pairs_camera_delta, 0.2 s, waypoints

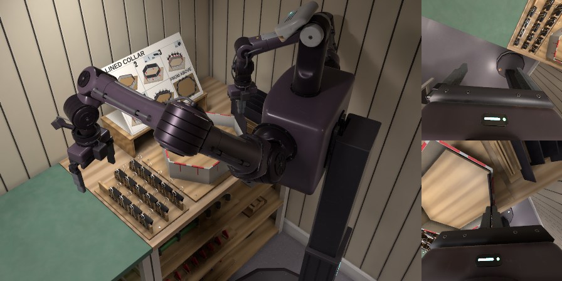R 126 -127 1824, 0 75 66, 96 -18 21, 2. L -304 87 1173, 0 75 67, 49 -58 65, 110. Base. Camera 1313, 0 -75 -67

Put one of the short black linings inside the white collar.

R: position x=+0 y=+22 z=+20 rotation rx=+0.0 ry=+0.0 rz=+0.0 grip=-2 | L: position x=+0 y=+0 z=+0 | base forward=+0 left=+0 turn_left=+0.0
